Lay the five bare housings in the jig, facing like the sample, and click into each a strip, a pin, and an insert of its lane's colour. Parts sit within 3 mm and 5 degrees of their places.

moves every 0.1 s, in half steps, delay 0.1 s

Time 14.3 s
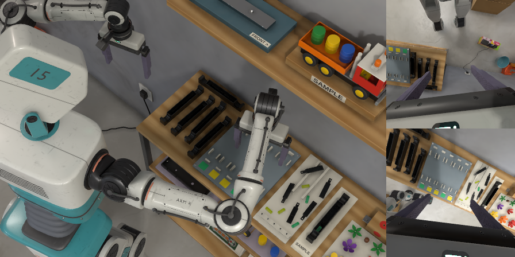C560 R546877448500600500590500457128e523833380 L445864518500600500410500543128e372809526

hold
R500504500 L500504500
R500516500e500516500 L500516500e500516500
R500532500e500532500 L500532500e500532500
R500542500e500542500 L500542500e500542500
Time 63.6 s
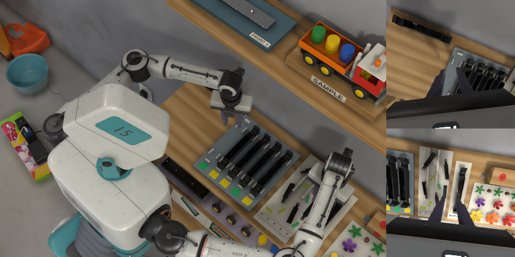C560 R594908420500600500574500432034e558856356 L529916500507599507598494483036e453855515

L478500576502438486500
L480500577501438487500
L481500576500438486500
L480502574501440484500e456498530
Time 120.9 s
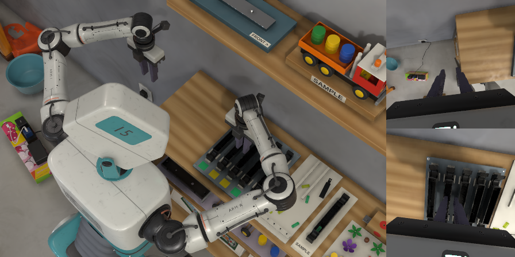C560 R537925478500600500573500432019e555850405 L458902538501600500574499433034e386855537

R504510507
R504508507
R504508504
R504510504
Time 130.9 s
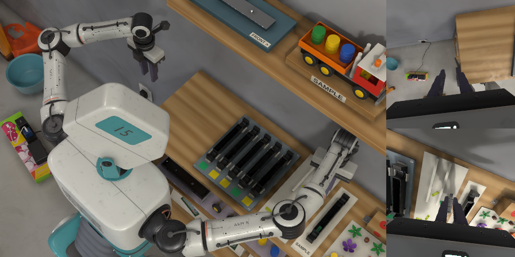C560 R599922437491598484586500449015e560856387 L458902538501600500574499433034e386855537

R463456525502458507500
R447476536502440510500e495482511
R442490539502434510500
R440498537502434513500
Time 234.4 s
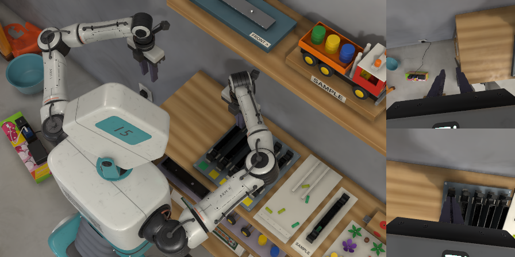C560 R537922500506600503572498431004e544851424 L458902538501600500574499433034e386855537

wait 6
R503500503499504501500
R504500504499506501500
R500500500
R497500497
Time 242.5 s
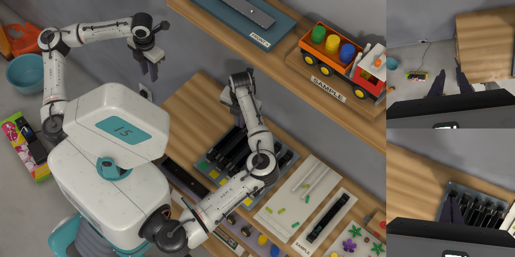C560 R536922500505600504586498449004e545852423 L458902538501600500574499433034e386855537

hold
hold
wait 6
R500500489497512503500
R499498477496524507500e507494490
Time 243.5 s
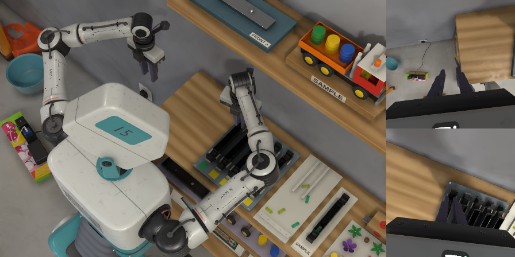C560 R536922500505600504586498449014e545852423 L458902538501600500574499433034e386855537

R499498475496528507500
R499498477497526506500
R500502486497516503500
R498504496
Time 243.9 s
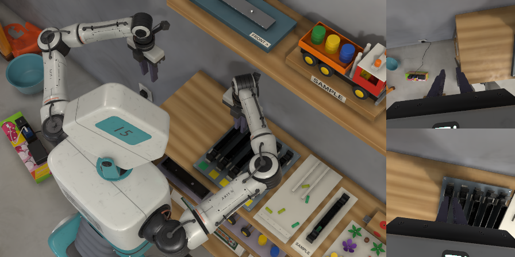C560 R536922495501600501575500434014e547851420 L458902538501600500574499433034e386855537

R500506500499500501500
R500506500
R500508500
R500508500
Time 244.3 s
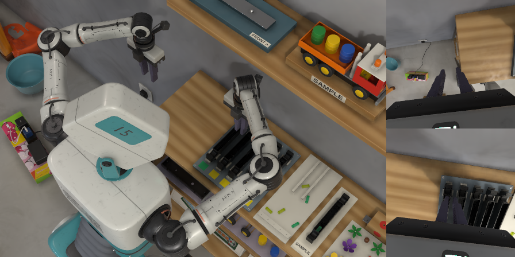C560 R536923495500600500573500432014e547852420 L458902538501600500574499433034e386855537

R500508500
R500510500
R500512500
R500512500
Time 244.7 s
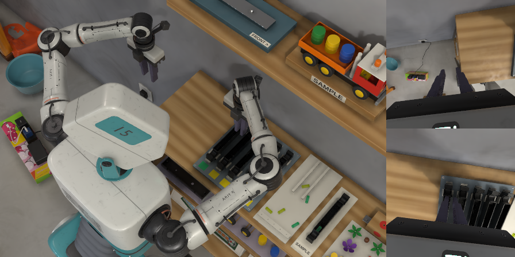C560 R536924495500600500573500432014e547853420 L458902538501600500574499433034e386855537

hold
hold
R500480500500500500503
R501458493500496500500
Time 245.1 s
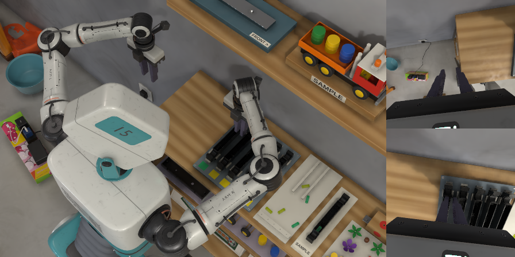C560 R536925495500600500573500432014e547853420 L458902538501600500574499433034e386855537

R509454464500478500500
R516466433500458500500e532478437
R523484414500446500500e537486422
R524494410500442500500e537498411
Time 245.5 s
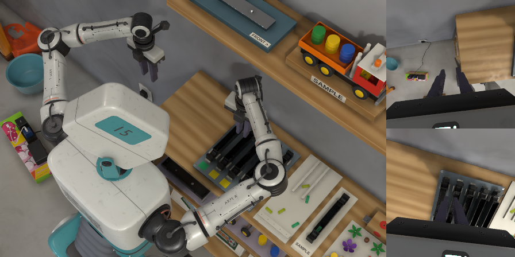C560 R538917487500600500584500446017e551849413 L458902538501600500574499433034e386855537

R523500409499442501500e531504411
R523500409497442500500
R524500407497442500500
R524500407499442501500
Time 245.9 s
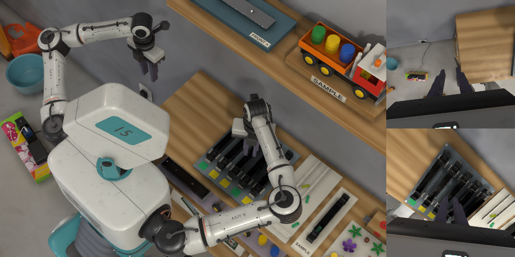C560 R543917467500600501599500487017e558849393 L458902538501600500574499433034e386855537

R524500407499442501500
R523500409499442499500
R523500409499442499500
R523502409497444500500e487510411
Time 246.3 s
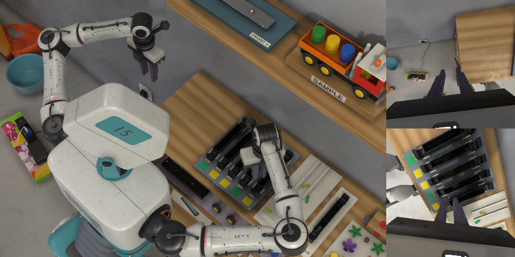C560 R549916446500600501595500532017e561853371 L458902538501600500574499433034e386855537

R521514413499446501500e482514414
R520526423499450501500
R513540454497470500500
R502548486
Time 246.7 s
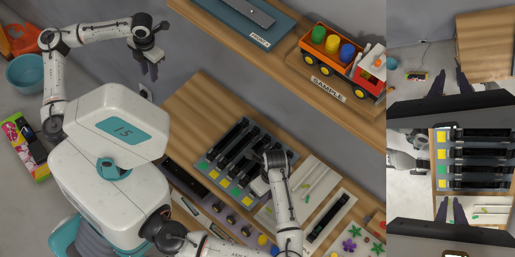C560 R554919427500600501574500567017e557857352 L458902538501600500574499433034e386855537

R500532500
R500510500500500500500
hold
hold
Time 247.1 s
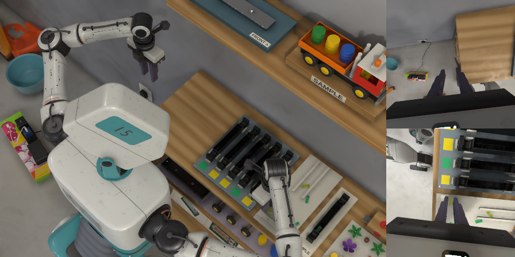C560 R554926425500600500571500570017e557859350 L458902538501600500574499433034e386855537

hold
R500506500
R501512501
R501514501
R499512501
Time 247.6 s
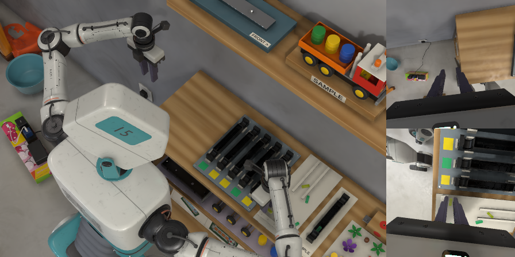C560 R555927425500600500571500570017e557859350 L458902538501600500574499433034e386855537

R499506501
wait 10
R500500500500500500496
hold
hold
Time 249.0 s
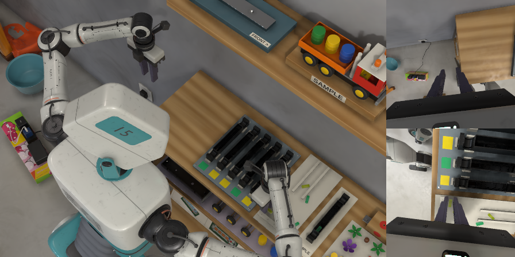C560 R554929426500600500571500570017e557860351 L458902538501600500574499433034e386855537

hold
R500500500500500500497
hold
R500500500500500500497
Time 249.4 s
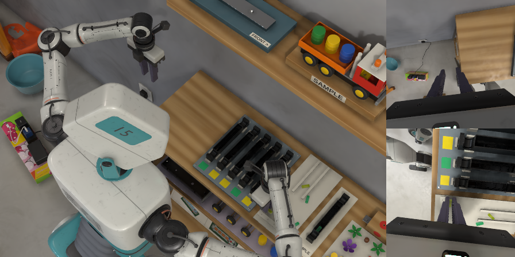C560 R554929425500600500571500570009e557860351 L458902538501600500574499433034e386855537

hold
R500482500
R500448500
R500438506500486500500
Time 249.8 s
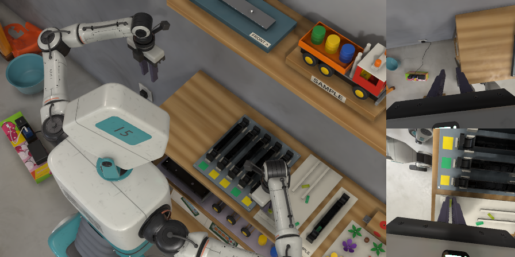C560 R554927426500600500571500570008e557860350 L458902538501600500574499433034e386855537

R498456514500462500500
R495478520500446500500e506486522
R495488523500440500500e506486525
R494494524500440500500
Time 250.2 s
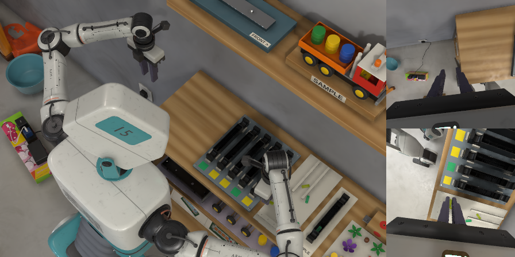C560 R554917428500600500551500586008e557856353 L458902538501600500574500433034e386855537

R494498524500442500500
R495500523500442500500
R496500524500440500500
R496500524500440500500
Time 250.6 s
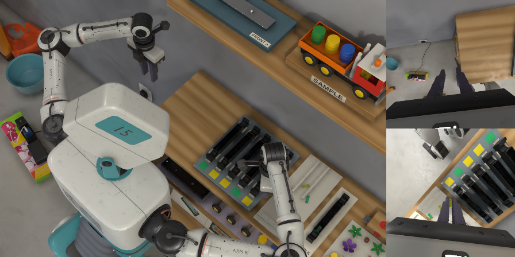C560 R553916433500600500508500600008e559855359 L458902538500600500574500433034e386855537

R495500523501442499500e504496523
R495502523501442499500e503496520
R495504523500440500500e504498523
R495510523500440500500e504500523
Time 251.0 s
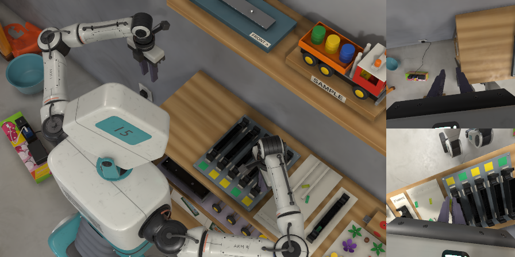C560 R552917439501600500463500593008e560855364 L458902538501600500574500433034e386855537

R495516523501440501500
R496522519501454501500
R499524507500480500500
R501516501
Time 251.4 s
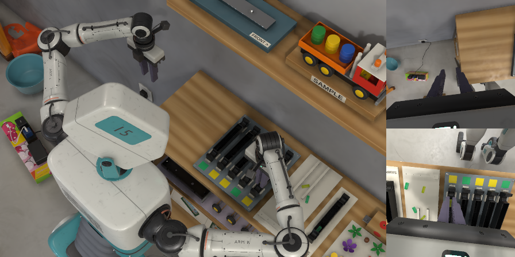C560 R550920443500600500428500569008e561856369 L458902538501600500574500433034e386855537

R500508500500500500500
hold
hold
hold
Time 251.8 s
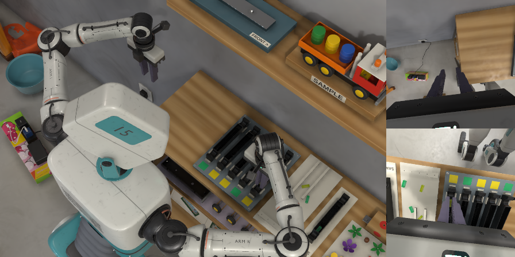C560 R550922444500600500426500568008e561857369 L458902538501600500574499433034e386855537

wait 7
R503500497
R504500496501500501500
R501500499
R497500503
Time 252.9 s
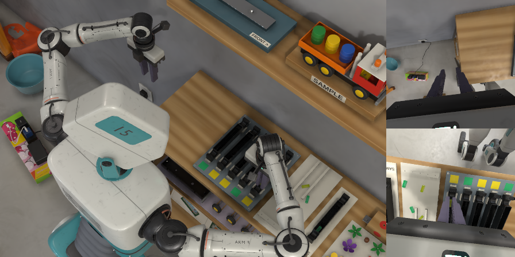C560 R551922443499600500427499568008e561857368 L458902538501600500574499433034e386855537

hold
hold
hold
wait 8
R500500500502500504500
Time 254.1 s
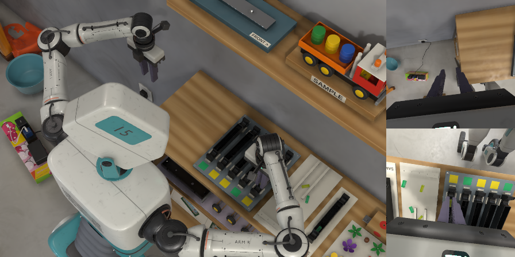C560 R551922444499600500427499568008e561857369 L458902538501600500574499433034e386855537

R500498500503500508500
R500498500503500508500
hold
hold
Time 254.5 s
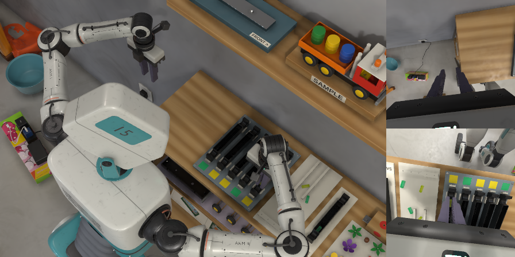C560 R551922443495600502427495568008e561858367 L458902538501600500574499433034e386855537

hold
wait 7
R500500500497500497500
R500500500496500496500
hold
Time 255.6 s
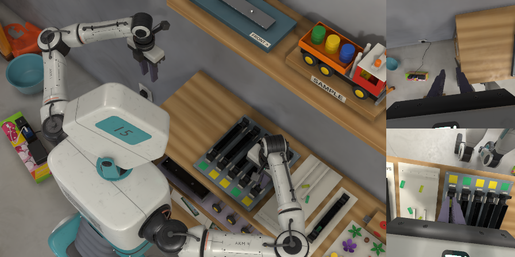C560 R551922444495600502427495568008e561858368 L458902538501600500574499433034e386855537

hold
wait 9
R500500500500500500508
hold
hold
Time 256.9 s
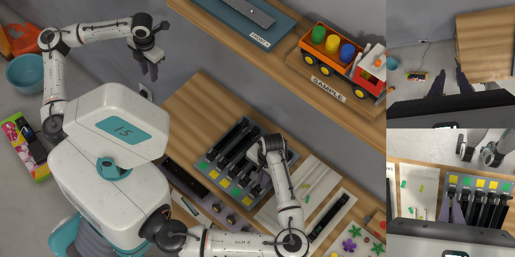C560 R551922444496600500427497568008e561858369 L458902538501600500574499433034e386855537

hold
hold
hold
R508500500500500497500
R525498499498500493500
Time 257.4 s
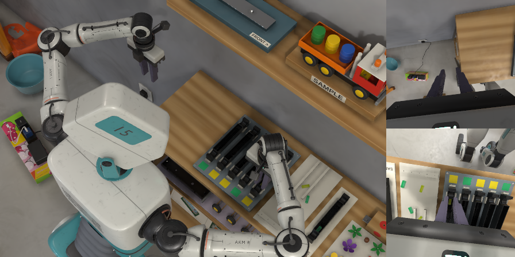C560 R551922444496600500427497568016e561858369 L458902538501600500574499433034e386855537

R528504499498500493500
R514518500
R501524499
R499520499
